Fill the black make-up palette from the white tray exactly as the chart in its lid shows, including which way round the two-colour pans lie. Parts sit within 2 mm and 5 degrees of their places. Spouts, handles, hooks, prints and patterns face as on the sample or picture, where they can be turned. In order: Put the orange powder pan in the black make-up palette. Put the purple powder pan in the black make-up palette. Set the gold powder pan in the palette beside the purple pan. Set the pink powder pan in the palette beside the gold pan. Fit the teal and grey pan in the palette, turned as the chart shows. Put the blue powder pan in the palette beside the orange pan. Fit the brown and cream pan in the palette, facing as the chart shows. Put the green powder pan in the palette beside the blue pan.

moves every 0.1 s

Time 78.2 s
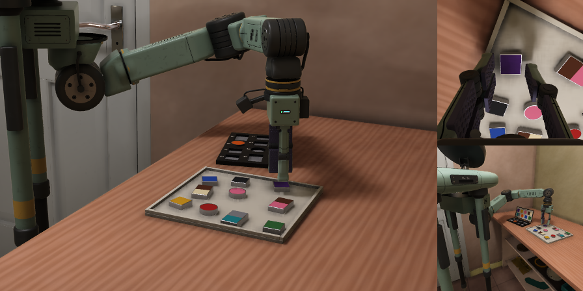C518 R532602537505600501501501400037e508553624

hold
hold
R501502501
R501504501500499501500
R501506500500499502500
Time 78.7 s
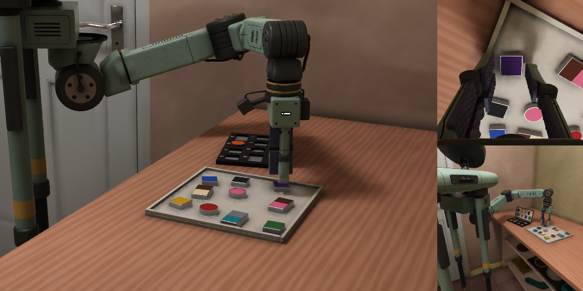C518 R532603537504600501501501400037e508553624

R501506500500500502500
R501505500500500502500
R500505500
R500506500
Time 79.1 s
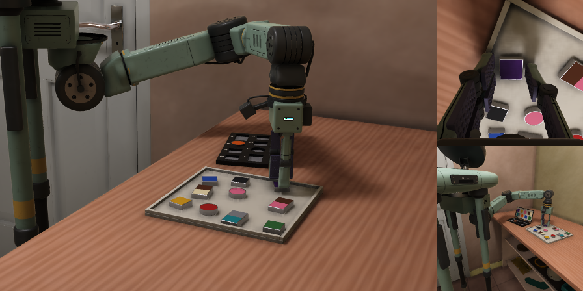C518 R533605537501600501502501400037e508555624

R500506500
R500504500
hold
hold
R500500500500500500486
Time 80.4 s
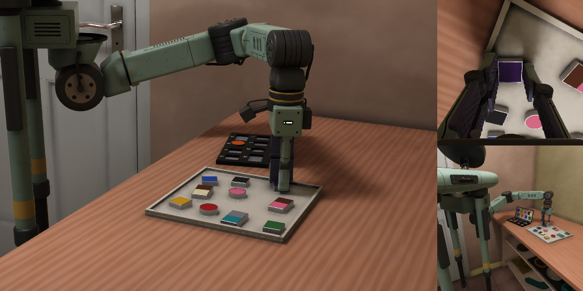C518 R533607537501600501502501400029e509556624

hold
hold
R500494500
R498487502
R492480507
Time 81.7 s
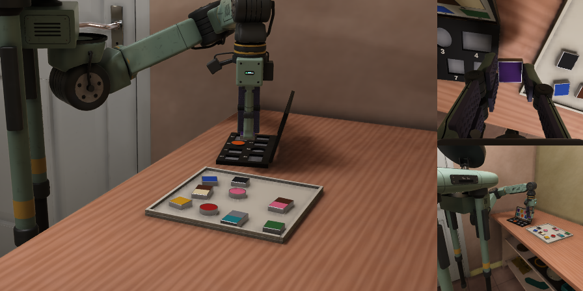C518 R517591570502600500493500400029e496550656

R508503554500504501500e475511541
R512505554501504501500e469498537
R514506552501503500500e469498533
R514506552501503500500e472506530
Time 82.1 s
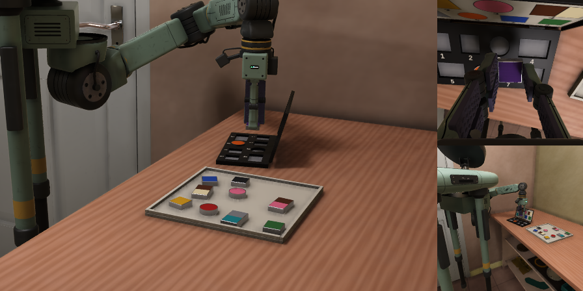C518 R522593591501600500488500401029e484552673

R514508550500503500500e471500525
R513511546500503500500e473499521
R510514538
R508518527501501499500
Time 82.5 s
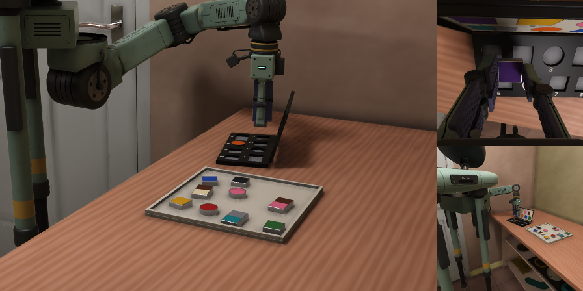C518 R528598613501600500484500401029e473555683

R505519518501501500500
R502515509
R501509502
R500505500
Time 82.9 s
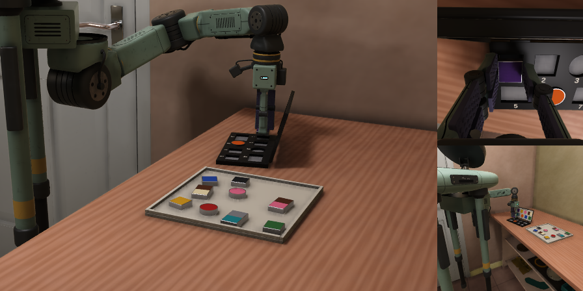C518 R530604618501600500483501401029e471559685

hold
hold
hold
R500501499500501500500
R501502499
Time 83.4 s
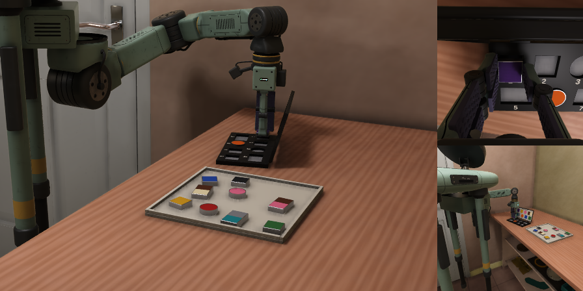C518 R529605618501600500482501402029e471559686

R501503499500501500500
R500504500
R500505500
R500505500
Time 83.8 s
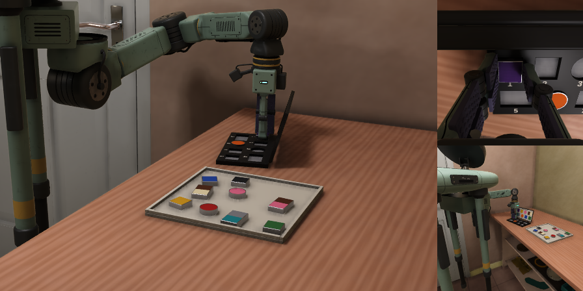C518 R530607618501600500481501402029e471560686

R500504500
hold
hold
R500500500500500500510
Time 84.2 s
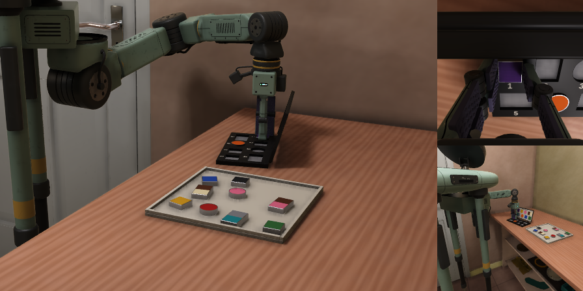C518 R530608618501600500481501402029e471561686

R500500500500500500506
hold
hold
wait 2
R500499500
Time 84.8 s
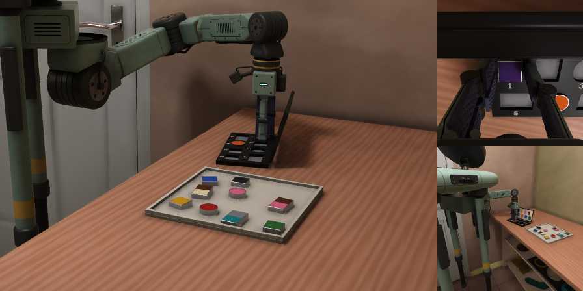C518 R530608618501600500481501402035e471561686

R500494499
R499488497500500500503
R496484490500501499500
R492481480500502497500
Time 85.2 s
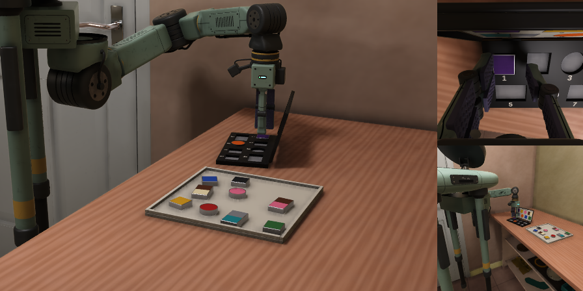C518 R528602615502600500481501402038e472558685

R488481468500503493500
R486483460499505489500
R485486458497506486500
R486489460496505484500
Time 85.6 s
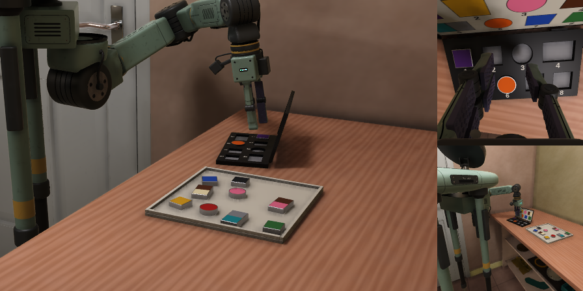C518 R523595600517598498474503403038e474553681

R486491460495505484500
R486492459494506485500
R485493457493507488500
R483494454493507491500
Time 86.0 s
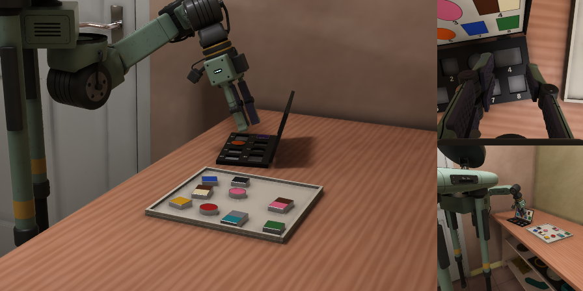C518 R515591579540591486465500406038e477549677

R481496452494508495500
R480498452495508499500
R480499453496508502500e534506466
R480499452498508504500e537508460
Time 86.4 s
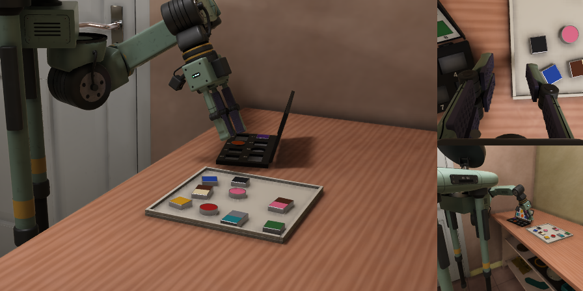C518 R506590558538589475454495411038e489547665

R480501452501508508500
R479501454504508511500e530500446
R479502455507507513500e531506439
R481504458510506513500e525503437
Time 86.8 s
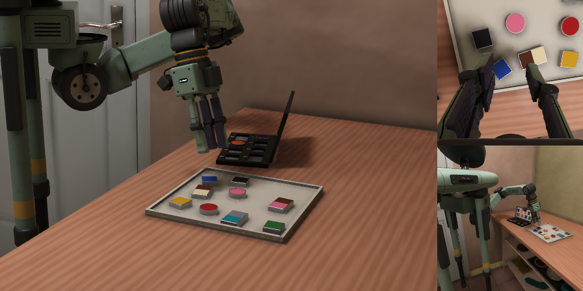C518 R496591538520596480446494416038e502548640

R481506460511506512500
R480508459511506511500
R482511462509505508500
R485514468506504505500
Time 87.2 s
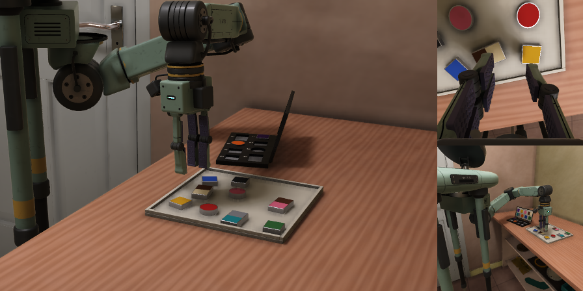C518 R488595521505600495440499420038e507547613

R488516477503503503500
R493517485
R497513493500500500500
R499509498
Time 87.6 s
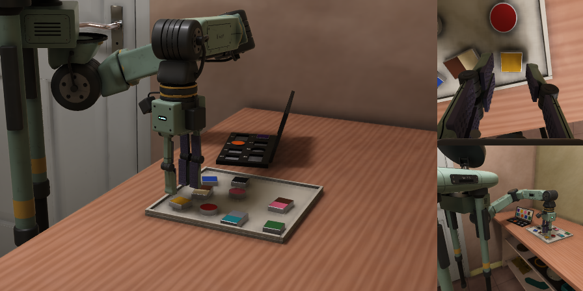C518 R485601515503600498439500421038e507549603

R500504500
hold
hold
R501506499
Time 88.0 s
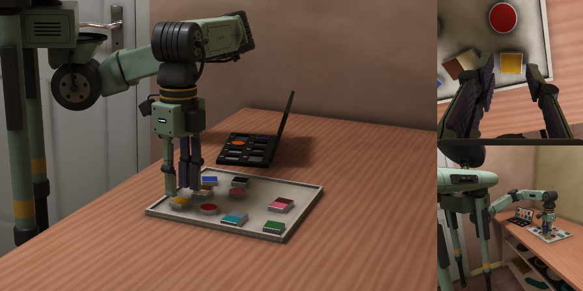C518 R485602515503600497439500421038e507550603

R501512498500499500500
R500512498
R500508499
R500504500
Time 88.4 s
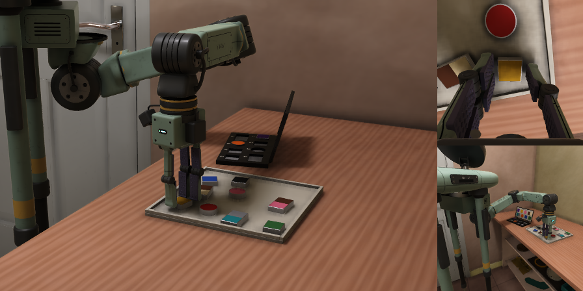C518 R485607514503600497439500421038e508552603

R500502501
hold
R500500500500500500486
hold
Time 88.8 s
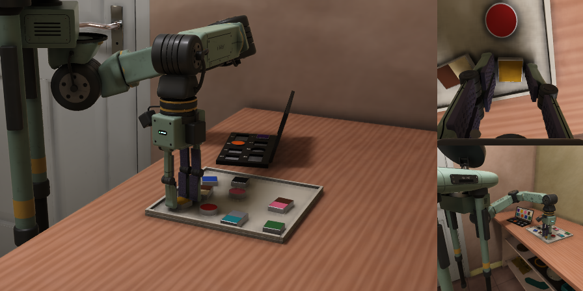C518 R485607515503600497439500421037e508552603

hold
hold
hold
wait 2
R501500500500500500490
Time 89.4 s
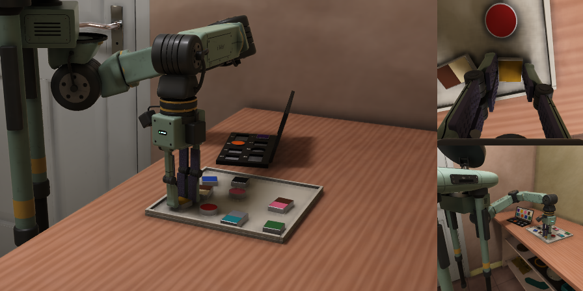C518 R485607515503600497439500421029e508552603

hold
R500500500
hold
hold
hold
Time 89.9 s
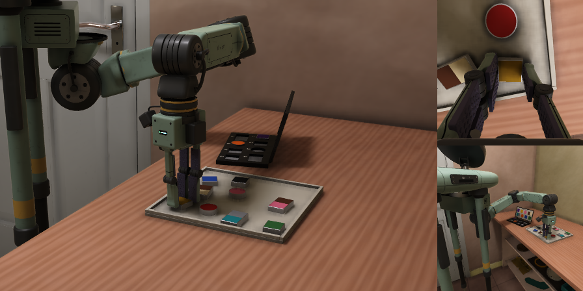C518 R485607514503600497439500421029e508552603

R500494501
R501487503
R505482511500499500500
R510481521500498500500
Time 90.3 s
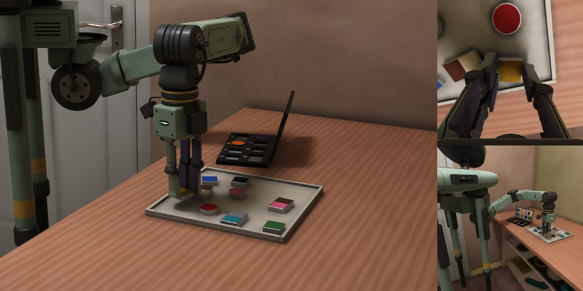C518 R486603516503600497439500420029e507550605

R515483534500496500500
R519485543500494500500
R521486548500493501500
R522489549501493501500
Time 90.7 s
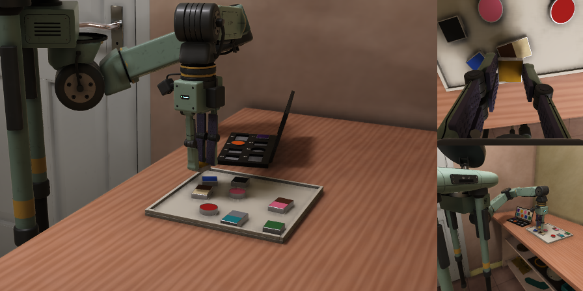C518 R494595534503600497447499416029e506549624

R522491549501492500500
R522493549501492500500
R521495549501492501500
R522497549501492501500
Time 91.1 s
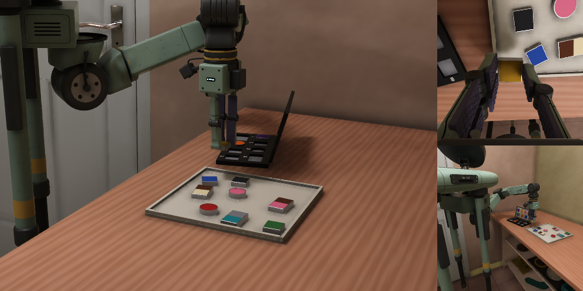C518 R504592555503600497457499410029e501551645

R522500550501492500500
R521502549500492500500
R521503550500491500500e472500540
R522504550501492500500e468491536
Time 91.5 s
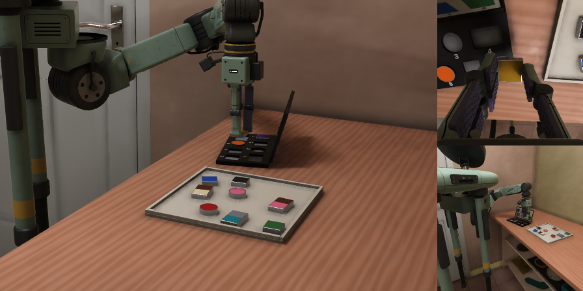C518 R514593577503600497469498405029e492554664

R522506550501493500500e471498532
R520508546500493500500
R519512544501493500500
R515514537501495500500
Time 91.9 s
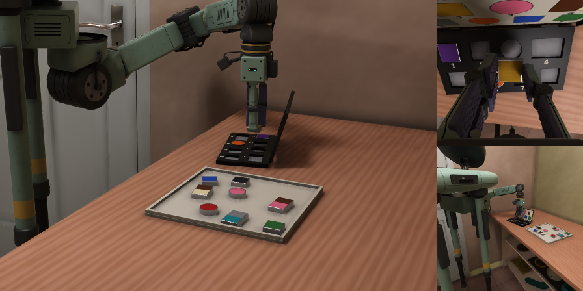C518 R523596598502600498479499402029e481556677

R511517527501496500500
R507518517
R504515508500499499500
R501509502
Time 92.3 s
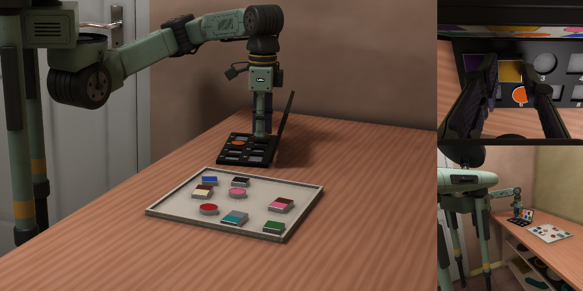C518 R527603607503600499483499401029e477561682

R500505500
hold
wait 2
R500500500
R499502500501500500500
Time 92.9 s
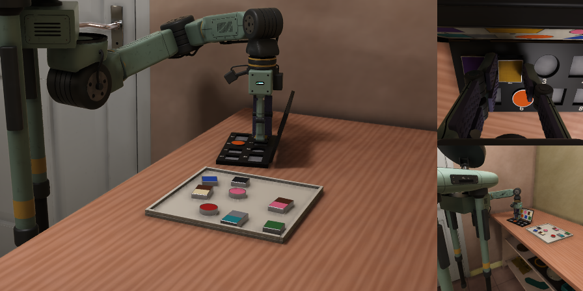C518 R527605607503600499483499401029e477562682

R499504499
R500505499
R500505500
R500504500
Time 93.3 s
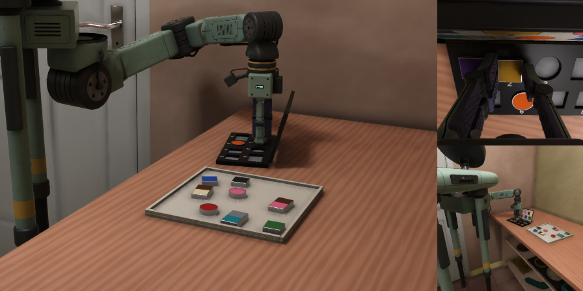C518 R527606606503600499483500401029e477562682

R500503500
hold
hold
R500500500500500500510
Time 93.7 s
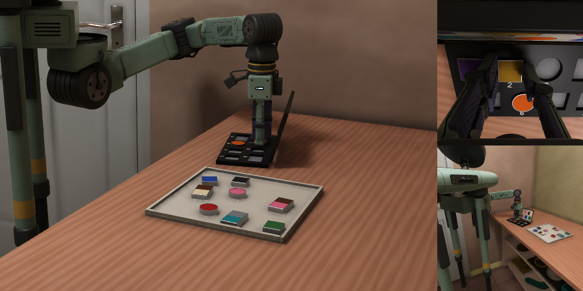C518 R527607606503600499483500401029e477563682

R500500500500500500506
hold
hold
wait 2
R500499500
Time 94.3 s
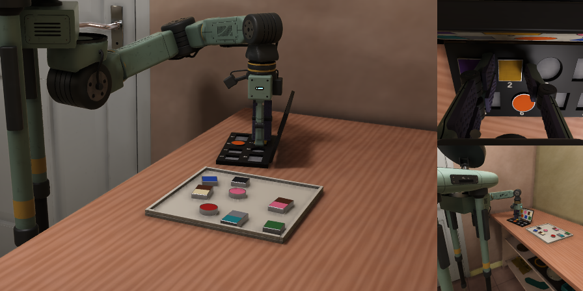C518 R527607607503600499483500401035e477563682

R500494500
R499487498500500500505
R496481489500500499500
R493478480500500496500
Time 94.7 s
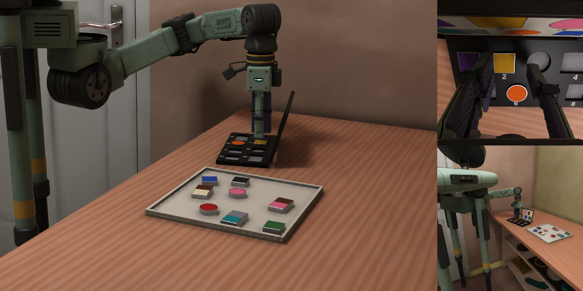C518 R526602605504600499483500401040e478560681

R490479468498500491500
R488482460496500486500
R489487458495501484500
R490491458493501484500
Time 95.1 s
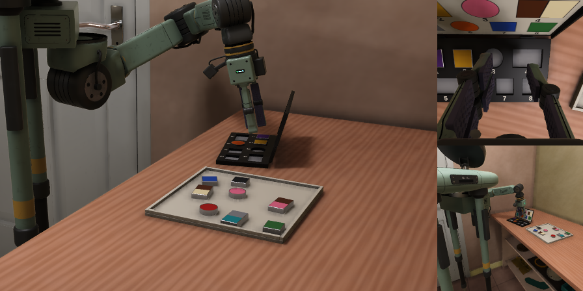C518 R521594586526596493482498402040e481553676

R490494455491500486500
R489495451491501489500
R489496448492501496500
R491497448494501503500
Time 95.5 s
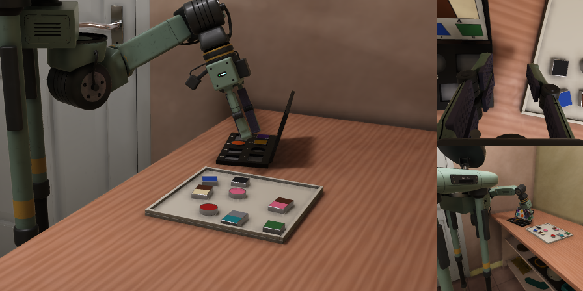C518 R516592564536591482481488403040e487549667

R493499450499501509500e531493453
R493501451504501514500e538505441
R494503453507501516500e535508437
R496506456509501515500
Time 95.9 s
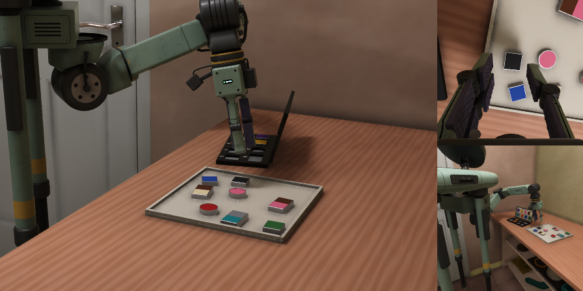C518 R513592543516598489482492402040e502549642

R496509460509500512500
R496513464507500509500
R497517472505500506500
R499518483
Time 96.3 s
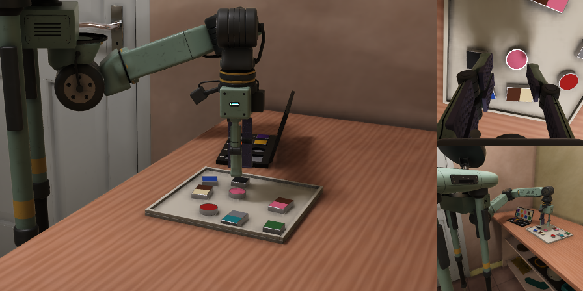C518 R511598530504600499483500402040e507550620

R499515492
R500510498
R500505500
hold
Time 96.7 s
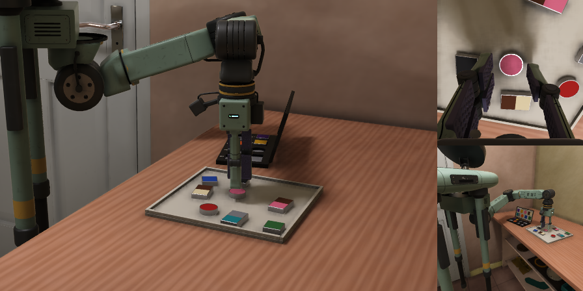C518 R511602528504600499483500402040e508552618

R500500500500500500500
hold
R500501500
R500506499
R501511499
R501511499
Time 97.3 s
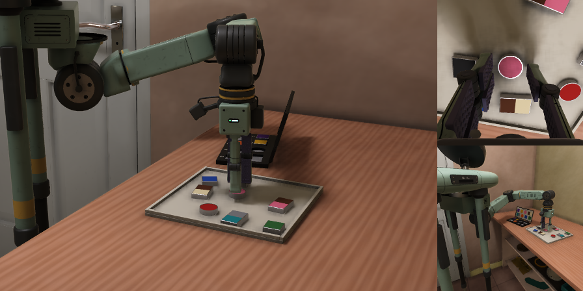C518 R511605527504600499483500402040e509553618

R500508500
hold
R500501500
R500500500500500500486
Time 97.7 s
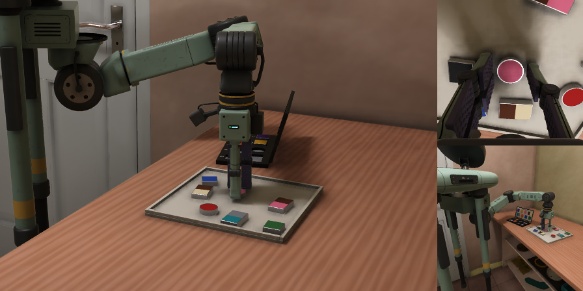C518 R511607527504600499483500402040e509554618

hold
R500500500
hold
hold
